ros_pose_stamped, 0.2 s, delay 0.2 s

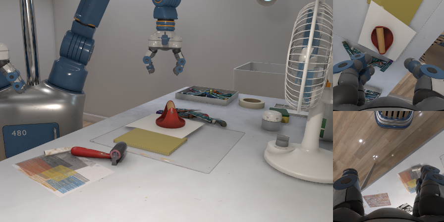R 446 -52 170, 0 0 -100, 0 100 0, 115, tips 0 -72 116, 15 70 117, -15 70 117. L 354 432 199, 0 0 -100, -27 -96 0, 60, tips 0 42 116, 15 -41 118, -15 -40 117. Camera 1245 139 320, -91 31 -27, 32 95 4
right_pose: {position: {x: 0.4455, y: -0.0518, z: 0.1695}, orientation: {x: 0.000, y: -1.000, z: 0.000, w: 0.000}}
right_gripper: {position: 0.1146}
right_thumb: {thumb_x: 0.0000, thumb_y: -0.0716, thumb_z: 0.1158}
right_index: {index_x: 0.0153, index_y: 0.0705, index_z: 0.1174}
right_middle: {middle_x: -0.0153, middle_y: 0.0705, middle_z: 0.1174}
left_pose: {position: {x: 0.3541, y: 0.4322, z: 0.1992}, orientation: {x: -0.990, y: 0.138, z: -0.001, w: 0.001}}
left_gripper: {position: 0.0596}
left_thumb: {thumb_x: 0.0000, thumb_y: 0.0419, thumb_z: 0.1161}
left_index: {index_x: 0.0153, index_y: -0.0406, index_z: 0.1176}
left_middle: {middle_x: -0.0150, middle_y: -0.0402, middle_z: 0.1175}

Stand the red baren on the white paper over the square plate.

right_pose: {position: {x: 0.4460, y: -0.0518, z: 0.1693}, orientation: {x: 0.000, y: -1.000, z: 0.000, w: 0.000}}
left_pose: {position: {x: 0.3522, y: 0.4299, z: 0.2050}, orientation: {x: -0.990, y: 0.138, z: 0.001, w: -0.001}}
left_thumb: {thumb_x: 0.0000, thumb_y: 0.0415, thumb_z: 0.1162}
left_index: {index_x: 0.0153, index_y: -0.0407, index_z: 0.1175}
left_middle: {middle_x: -0.0150, middle_y: -0.0403, middle_z: 0.1174}
